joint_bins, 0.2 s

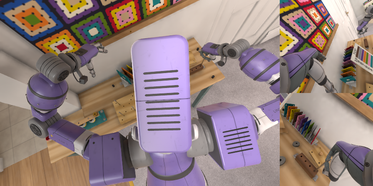R joints 47 79 -28 109 83 -46 -7, 487 -342 125, 6 2 -100, 88 48 7, 0, tips 17 37 105, 19 53 107, 7 44 68, -10 40 60. L joints 107 60 -34 123 -92 93 -159, 441 197 406, 17 0 -98, -81 58 -14, 96, tips 15 12 123, 21 -106 124, 4 -106 125, -13 -107 122. Torso joints 426. Base. Camera 59 5 926, 36 8 -93, -19 -97 -16

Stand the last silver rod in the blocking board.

136 131 133 140 130 115 138 0 128 128 128 128 127 128 128 128 126 128 128 127 128 128 128 128 128 128 128 255 128 128 128 128 128 128 128 128 128 128 128 128 128 128 128 128
